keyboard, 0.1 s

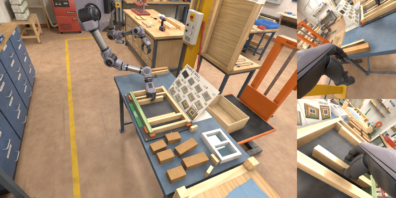R 91 847 1037, -1 100 -4, 38 -3 -93, 14, tips 15 33 124, 22 61 125, 5 61 125, -12 43 56, -28 40 51. L 27 734 1698, 0 100 0, -79 0 61, 58, tips 15 -10 124, 24 -83 126, 5 -83 126, -11 -40 66, -27 -38 59. Base. Camera 894, 5 64 77, 100 -8 0

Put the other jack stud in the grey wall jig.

R> f1 x13 thumb -1 -11 5 index 1 6 3 middle 0 5 2
